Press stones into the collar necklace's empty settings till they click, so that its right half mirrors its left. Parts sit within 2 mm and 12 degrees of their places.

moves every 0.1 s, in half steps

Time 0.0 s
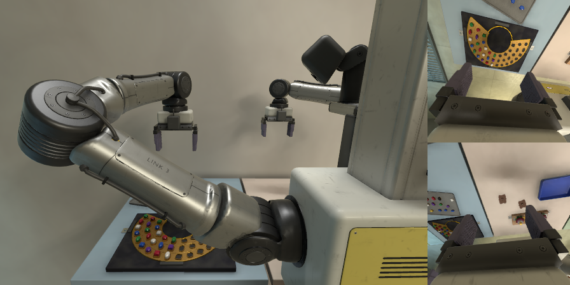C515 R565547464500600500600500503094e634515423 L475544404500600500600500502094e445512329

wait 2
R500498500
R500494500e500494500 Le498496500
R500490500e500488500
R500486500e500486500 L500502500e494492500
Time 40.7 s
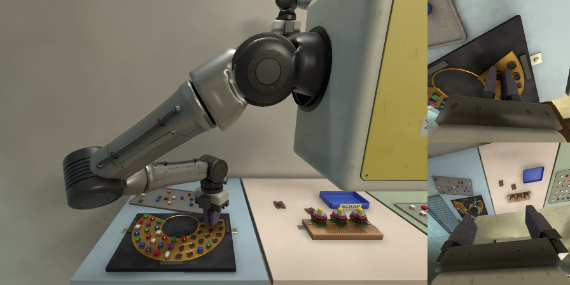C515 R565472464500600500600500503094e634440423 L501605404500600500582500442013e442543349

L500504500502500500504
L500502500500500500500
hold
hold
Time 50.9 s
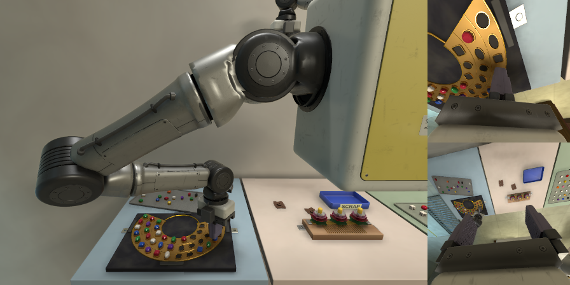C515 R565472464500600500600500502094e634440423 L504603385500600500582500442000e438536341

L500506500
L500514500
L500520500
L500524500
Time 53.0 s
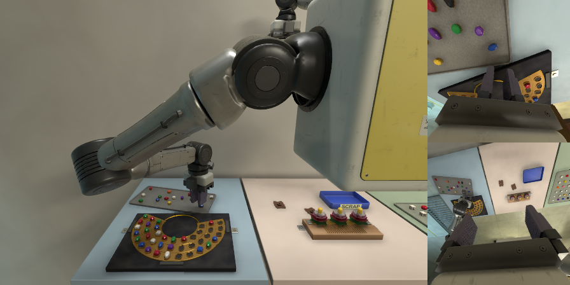C515 R565472464500600500600500502094e634440423 L487599427500600500583500444021e443541360

L465510596
L470512586
L477514563500498502500
L484516541
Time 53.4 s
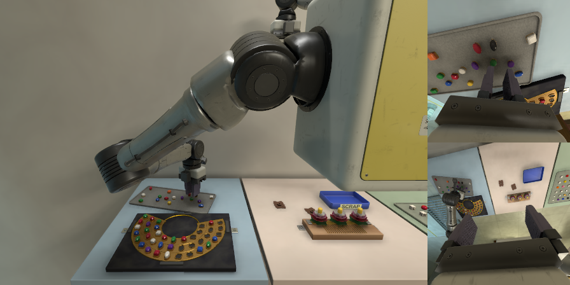C515 R565472464500600500600500502094e634440423 L481602445500600500583500444021e449545371

L493520518
L498520504
L500514498
hold
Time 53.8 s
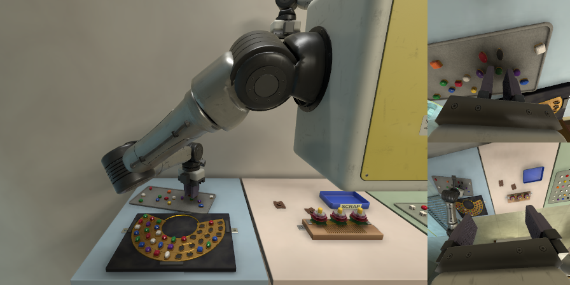C515 R565472464500600500600500503094e634440423 L480605448500600500583500444021e451546372

hold
hold
L500510500
L500520500500502500500
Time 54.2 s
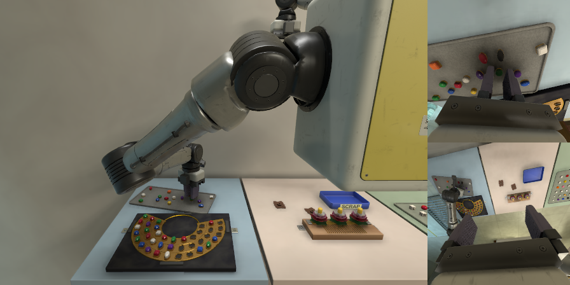C515 R565472464500600500600500503094e634440423 L480607448500600500583500444021e451547372

L502520500
L500512500
hold
hold
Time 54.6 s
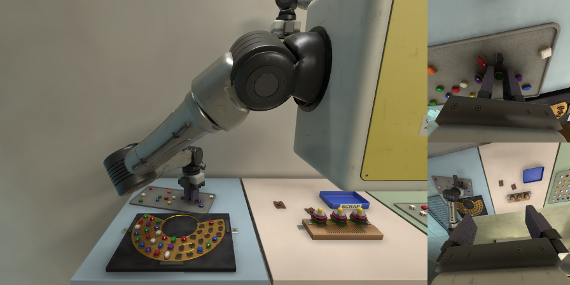C515 R565472464500600500600500502094e634440423 L480609448500600500583500444021e452548372

L500500500500500500479
hold
hold
hold
hold
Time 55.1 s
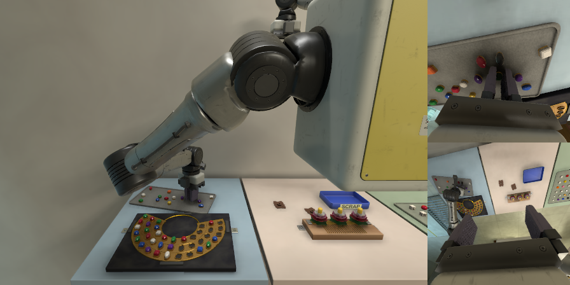C515 R565472464500600500600500502094e634440423 L480609448500600500583500444013e452548372

hold
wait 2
L500482500
L502464498500502500500
L511458483500508500500
